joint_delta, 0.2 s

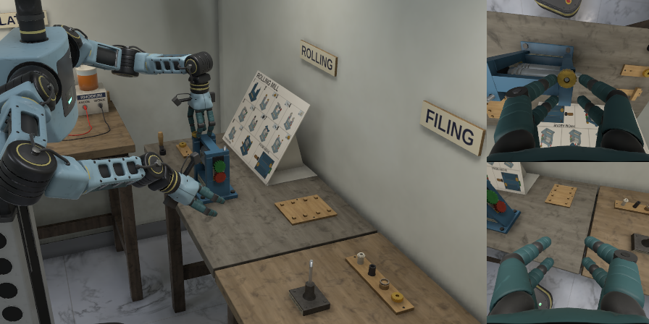R joints 25 82 -56 130 28 -28 135, 461 -217 977, 66 38 -64, 50 -87 0, 47, tips 19 -31 131, 19 32 131, -19 31 131, -19 -31 131. L joints 51 48 -54 103 -113 100 153, 471 231 986, 0 0 -100, -31 95 0, 30, tips 19 23 131, 19 -23 131, -19 -22 131, -19 23 131. Torso joints 789. Base. Camera 386 -1447 1681, 12 89 -44, 99 -13 0

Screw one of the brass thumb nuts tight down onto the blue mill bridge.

R500500500500500500500499t500500500i500500500m500500500r500500500 L493501508502497503571499t499499500i500500500m500500500r500500500 B500500500
